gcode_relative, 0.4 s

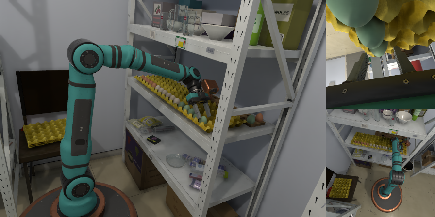R 99 -609 966, -68 -20 -71, 27 -96 0, 53. Base. Camera -827 -140 1410, 89 -24 -39, -22 -97 10

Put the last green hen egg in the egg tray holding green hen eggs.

G91 G1 X6.5 Y-80.6 Z15.0
